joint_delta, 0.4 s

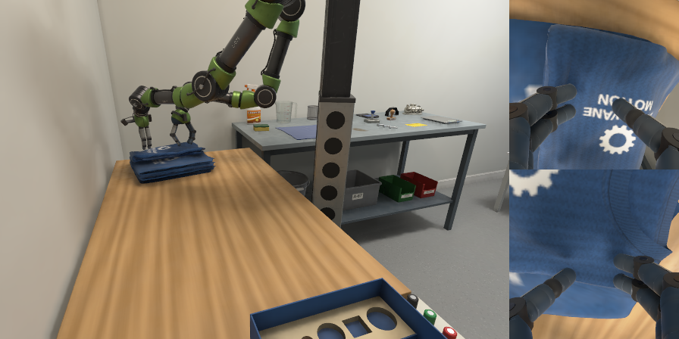R joints -9 10 90 -150 73 -43, 549 -86 921, -7 3 -100, -61 -79 2, 38, tips 0 -27 145, 12 28 146, -12 27 147. L joints -15 34 52 32 -50 135, 704 -3 926, 5 -9 -99, 67 -74 10, 36, tips 0 27 145, 12 -26 147, -12 -26 147. Torso joints 748. Base. Camera -36 1163 1284, 18 -92 -35, -98 -19 0

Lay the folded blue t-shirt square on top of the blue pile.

R496515492535581350498t500500501i500498500m500500500 L518450579518482498499t500499501i500501500m500500500 B500500500
